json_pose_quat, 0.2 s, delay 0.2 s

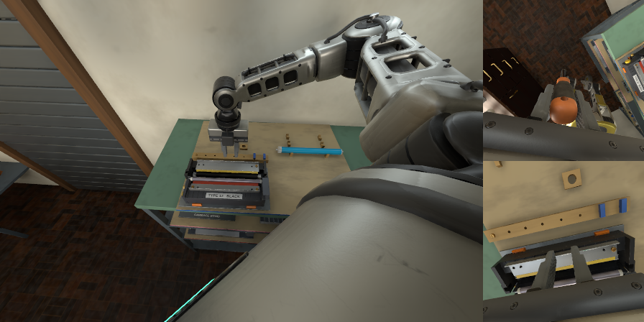R 408 -238 96, 0 0 -100, -64 -77 0, 26. L 336 250 370, 0 0 -100, 0 -100 0, 33. Base. Head -38 51. Camera 100 -46 501, 50 -38 -78, -61 -79 0
{"right": {"position": [0.408, -0.238, 0.096], "rotation": [0.000, 0.940, -0.342, -0.002], "gripper": 0.026}, "left": {"position": [0.336, 0.250, 0.370], "rotation": [0.001, -1.000, -0.002, 0.002], "gripper": 0.033}, "base": [0.000, 0.000, 0.000], "head": [-0.656, 0.894]}

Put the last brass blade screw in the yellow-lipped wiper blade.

{"right": {"position": [0.494, -0.181, 0.087], "rotation": [-0.001, 0.940, -0.342, 0.000]}, "left": {"gripper": 0.000}}
